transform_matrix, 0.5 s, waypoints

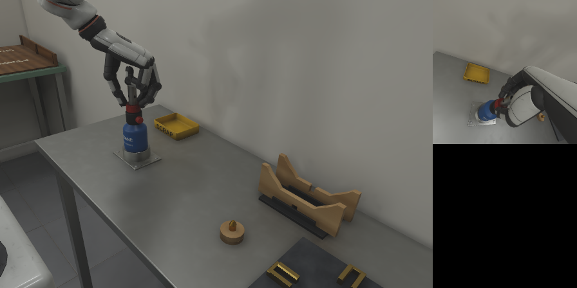R 537 202 178, -1 -1 -100, 90 -43 -1, 26, tips 25 41 176, 34 87 177, 8 89 178, -14 61 79, -31 59 72. Base. Camera 103 -529 525, 63 60 -50, 71 -70 5
matrix: 0.429 0.903 -0.012 0.537 0.903 -0.429 -0.006 0.202 -0.010 -0.008 -1.000 0.178; gripper: 0.026; thumb: 0.025 0.041 0.176; index: 0.034 0.087 0.177; middle: 0.008 0.089 0.178; ring: -0.014 0.061 0.079; little: -0.031 0.059 0.072
base: 0.000 0.000 0.000

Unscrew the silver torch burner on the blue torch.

matrix: -0.123 0.992 -0.001 0.534 0.992 0.123 -0.008 0.199 -0.007 -0.002 -1.000 0.176; gripper: 0.000; thumb: 0.025 0.075 0.163; index: 0.031 0.071 0.171; middle: 0.008 0.072 0.170; ring: -0.014 0.060 0.079; little: -0.030 0.059 0.073
base: 0.000 0.001 0.000
